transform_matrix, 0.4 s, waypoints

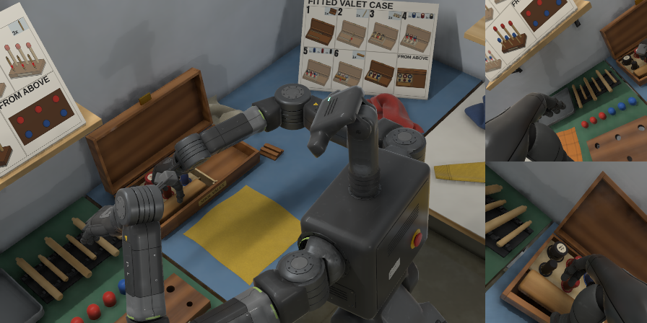R 573 41 94, -5 0 -100, 99 -10 -5, 50, tips 15 14 124, 24 79 126, 6 78 125, -10 42 60, -22 41 54. L 380 388 356, 0 0 -100, -100 0 0, 96, tips 15 12 123, 21 -106 124, 4 -106 125, -13 -107 122, -28 -104 102. Base. Camera -424 986 1496, 45 -57 -69, -81 -58 -5
right matrix: 0.103 0.993 -0.049 0.573 0.995 -0.103 0.003 0.041 -0.002 -0.049 -0.999 0.094; gripper: 0.050; thumb: 0.015 0.014 0.124; index: 0.024 0.079 0.126; middle: 0.006 0.078 0.125; ring: -0.010 0.042 0.060; little: -0.022 0.041 0.054
left matrix: 0.001 -1.000 -0.002 0.380 -1.000 -0.001 -0.002 0.388 0.002 0.002 -1.000 0.356; gripper: 0.096; thumb: 0.015 0.012 0.123; index: 0.021 -0.106 0.124; middle: 0.004 -0.106 0.125; ring: -0.013 -0.107 0.122; little: -0.028 -0.104 0.102
base: 0.000 0.000 0.000

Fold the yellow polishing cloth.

right matrix: -0.084 0.996 -0.003 0.547 0.996 0.084 -0.006 0.029 -0.006 -0.004 -1.000 0.143; gripper: 0.049; thumb: 0.015 0.014 0.125; ring: -0.010 0.040 0.066; little: -0.021 0.039 0.059
left matrix: 0.001 -1.000 -0.001 0.380 -1.000 -0.001 -0.001 0.388 0.001 0.001 -1.000 0.356
